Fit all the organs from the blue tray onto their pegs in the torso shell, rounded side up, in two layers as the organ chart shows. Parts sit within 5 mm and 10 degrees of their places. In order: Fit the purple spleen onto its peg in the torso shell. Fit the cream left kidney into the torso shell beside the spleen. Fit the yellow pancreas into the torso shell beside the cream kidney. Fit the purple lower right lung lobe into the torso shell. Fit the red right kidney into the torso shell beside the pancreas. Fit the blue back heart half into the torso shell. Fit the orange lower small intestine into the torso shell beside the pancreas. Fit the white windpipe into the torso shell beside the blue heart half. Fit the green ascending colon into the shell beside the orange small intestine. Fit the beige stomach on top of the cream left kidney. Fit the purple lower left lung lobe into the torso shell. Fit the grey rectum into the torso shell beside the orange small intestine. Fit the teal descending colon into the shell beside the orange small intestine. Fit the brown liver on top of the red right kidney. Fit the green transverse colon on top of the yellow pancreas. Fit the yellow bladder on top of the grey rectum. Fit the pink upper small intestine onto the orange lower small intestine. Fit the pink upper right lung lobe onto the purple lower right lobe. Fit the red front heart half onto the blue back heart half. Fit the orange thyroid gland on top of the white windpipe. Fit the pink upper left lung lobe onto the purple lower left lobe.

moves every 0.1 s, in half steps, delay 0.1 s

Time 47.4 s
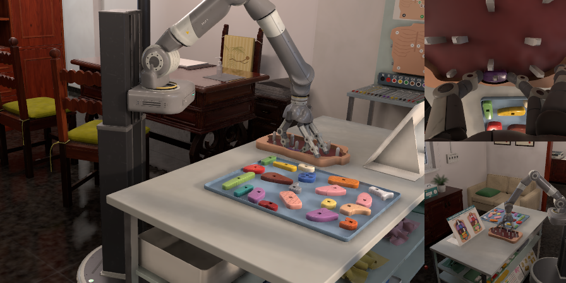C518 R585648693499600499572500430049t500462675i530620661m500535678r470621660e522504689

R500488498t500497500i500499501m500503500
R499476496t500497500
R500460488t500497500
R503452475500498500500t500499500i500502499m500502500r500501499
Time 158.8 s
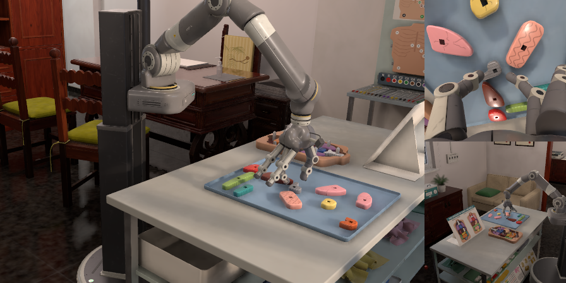C518 R570644606500600500413500452044t500465676i530622659m500533678r470625657e510513654

R500526500500502500500t500499501i500502499m500502501r500501499e502514488
R498522500r500504496
R500518500r500503497
Rr500503497
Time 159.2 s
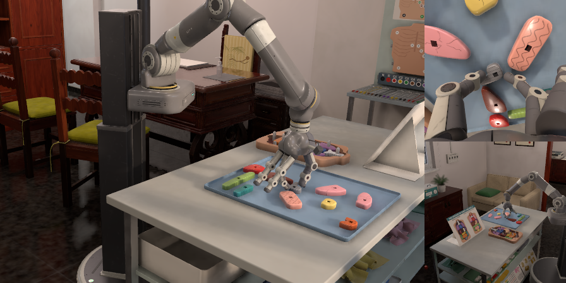C518 R570649606500600500412500453040t500467676i530625657m500530678r470622659e511516652

Rr500504496
hold
hold
R500502500t500505500m500495500r500503497
Rt500506500
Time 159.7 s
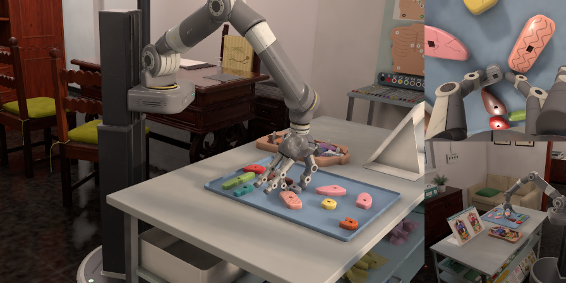C518 R570651606500600500412500453043t500466676i530625657m500532678r470622660e512516651

Rt500506500m500495500
R500498500t500506500m500494500
Rt500503499m500495499r500503497
Rt500508497i500495504m500487496r500500499
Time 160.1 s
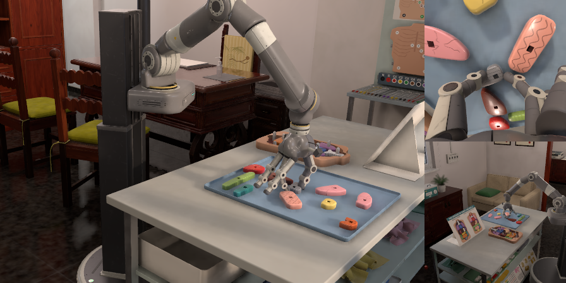C518 R570651606500600500412500453034t500471677i530625657m500528679r470621660e512516651

Rt500512495i500493506m500480492r500497503
R500494500t500513495i500493506m500479492r500494505
R498484500t500514495i500492506m500478492r500494505
R499474504500496500500t500514496i500492506r500493505
